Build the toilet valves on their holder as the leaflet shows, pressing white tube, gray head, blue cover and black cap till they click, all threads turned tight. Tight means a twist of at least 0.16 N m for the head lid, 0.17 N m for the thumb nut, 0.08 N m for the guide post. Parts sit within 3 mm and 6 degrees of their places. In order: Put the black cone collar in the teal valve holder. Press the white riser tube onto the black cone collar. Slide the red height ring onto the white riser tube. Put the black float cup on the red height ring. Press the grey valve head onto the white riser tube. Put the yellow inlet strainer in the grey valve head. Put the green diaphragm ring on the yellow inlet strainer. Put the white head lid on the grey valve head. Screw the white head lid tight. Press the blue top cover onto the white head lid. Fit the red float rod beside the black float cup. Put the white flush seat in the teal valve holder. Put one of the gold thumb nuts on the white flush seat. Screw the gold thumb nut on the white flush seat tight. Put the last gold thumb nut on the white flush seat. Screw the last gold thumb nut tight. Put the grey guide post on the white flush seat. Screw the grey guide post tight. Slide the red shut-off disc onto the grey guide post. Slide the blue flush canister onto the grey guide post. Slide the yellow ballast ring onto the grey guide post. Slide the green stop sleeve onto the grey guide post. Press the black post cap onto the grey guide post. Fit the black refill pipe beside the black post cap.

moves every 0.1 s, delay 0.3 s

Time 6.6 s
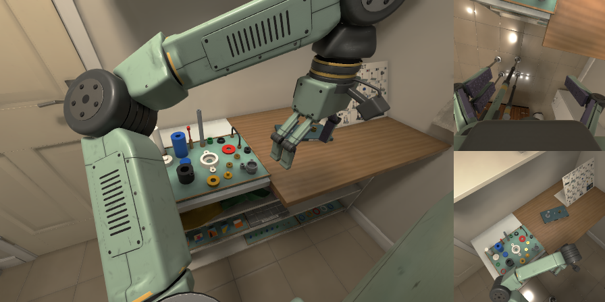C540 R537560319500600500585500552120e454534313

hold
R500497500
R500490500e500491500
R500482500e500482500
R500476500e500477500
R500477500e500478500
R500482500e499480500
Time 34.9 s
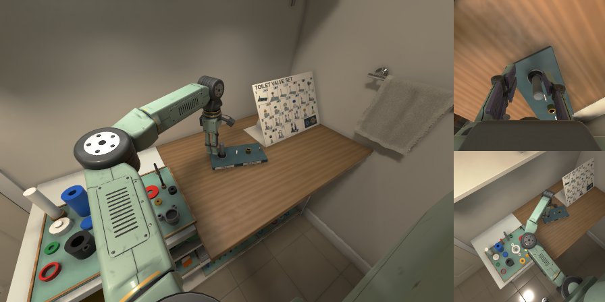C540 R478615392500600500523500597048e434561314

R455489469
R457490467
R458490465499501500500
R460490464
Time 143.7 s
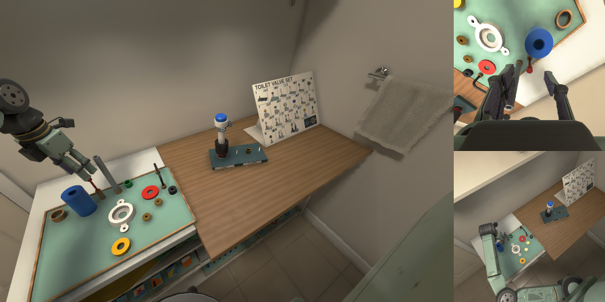C540 R385598341503599513402500520055e403553246

R501505501500500500478
R501510501
R501515500
R500516500
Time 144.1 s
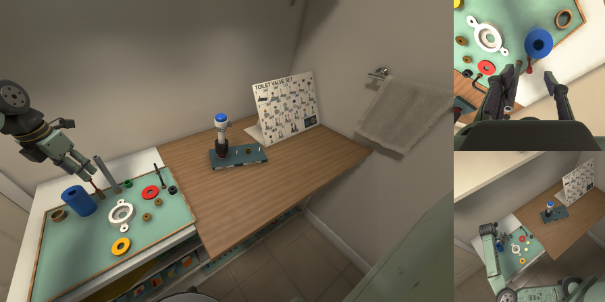C540 R385599341503599513402500520054e402553246

R500514500
R500510500
R500506500501500500500
hold
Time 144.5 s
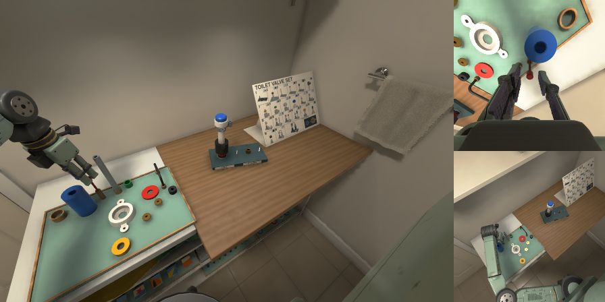C540 R385605341503599513402500520033e402556245

hold
hold
R500500500500500500477
hold
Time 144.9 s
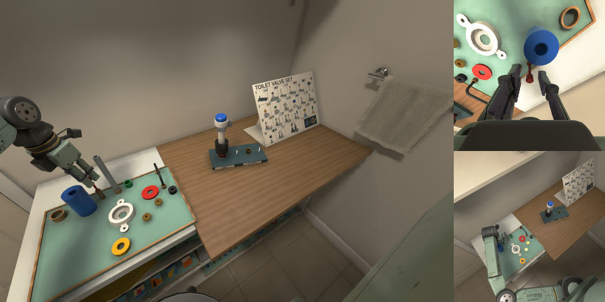C540 R385606341503599514402500520033e401557245

hold
hold
hold
hold
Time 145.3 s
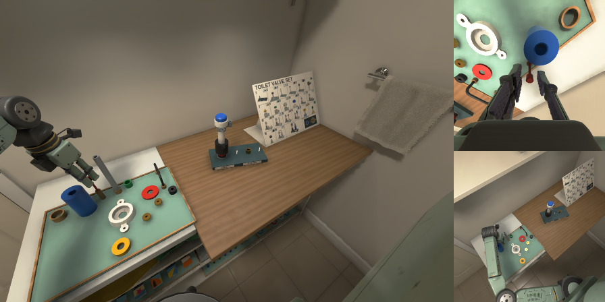C540 R385606341503599514402500520022e401557245

hold
hold
R500495500
R500486500
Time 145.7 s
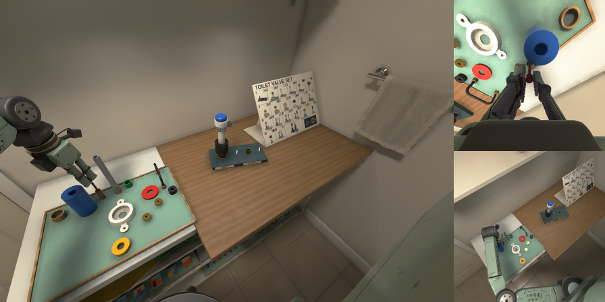C540 R385606341503599514402500520013e401557245

R501474500
R501463500
R508457500
R520459500
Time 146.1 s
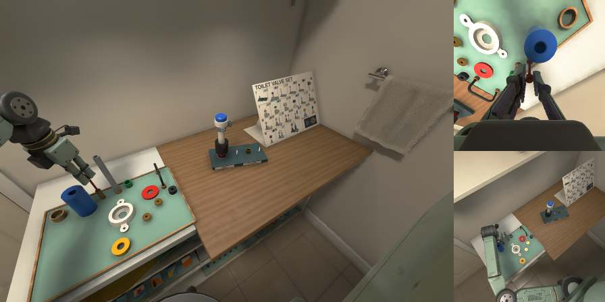C540 R386601341503599514402500520013e402555245

R534465501
R544472502e503492503
R550478504500501500500e501498506
R551484506e504492508
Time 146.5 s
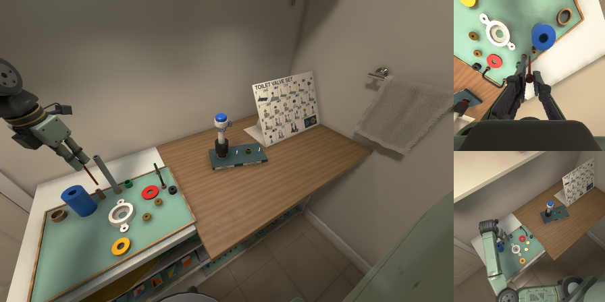C540 R393584341503599514402500520013e405546246

R552485508499501499500e506489511
R552485509499501499500e502498519
R551485511e503499523
R551485514500501499500
